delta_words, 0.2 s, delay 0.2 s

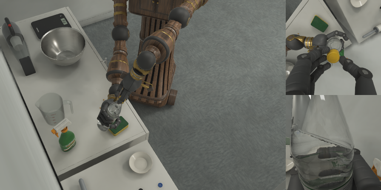R -93 1264 728, -15 -27 -95, -89 -39 25, 0, tips 0 -30 142, 23 -16 122, 0 -16 122, -23 -16 122. L -28 1160 799, -41 90 -15, -20 -25 -95, 27, tips 0 22 145, 23 -17 147, 0 -23 147, -23 -12 147. Camera 1473, 5 82 58, 100 -6 0

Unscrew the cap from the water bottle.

R up 1 tipaway 0t500505499i500493491m500492491r500493491 L up 1 away 1 tipaway 0 close 2t500499500i500503499m500502499r500505499
